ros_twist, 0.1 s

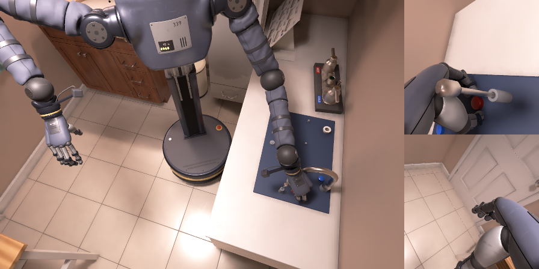R 351 -410 323, 0 0 -100, 100 0 0, 96, tips 15 -12 123, 21 106 124, 4 106 125, -13 107 122, -28 104 102. L 610 357 26, -9 21 -97, -98 -20 5, 32, tips 15 -23 124, 23 -70 125, 6 -71 125, -10 -40 66, -21 -39 60. Base. Camera 800 -1 1011, -49 3 -87, 21 97 -8

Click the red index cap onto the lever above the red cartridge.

right_twist: {linear: {x: 0.000, y: 0.000, z: 0.000}, angular: {x: 0.00, y: 0.00, z: 0.00}}
right_gripper: {position: 0.096}
right_thumb: {thumb_x: 0.000, thumb_y: 0.000, thumb_z: 0.000}
right_index: {index_x: 0.000, index_y: 0.000, index_z: 0.000}
right_middle: {middle_x: 0.000, middle_y: 0.000, middle_z: 0.000}
right_ring: {ring_x: 0.000, ring_y: 0.000, ring_z: 0.000}
right_little: {little_x: 0.000, little_y: 0.000, little_z: 0.000}
left_twist: {linear: {x: 0.000, y: 0.000, z: 0.000}, angular: {x: 0.00, y: 0.00, z: 0.00}}
left_gripper: {position: 0.027}
left_thumb: {thumb_x: -0.001, thumb_y: -0.021, thumb_z: 0.000}
left_index: {index_x: 0.000, index_y: 0.026, index_z: 0.000}
left_middle: {middle_x: 0.000, middle_y: 0.020, middle_z: 0.000}
left_ring: {ring_x: 0.000, ring_y: 0.000, ring_z: 0.000}
left_little: {little_x: 0.000, little_y: 0.000, little_z: 0.000}
cmd_vel: {linear: {x: 0.000, y: 0.000}, angular: {z: 0.00}}
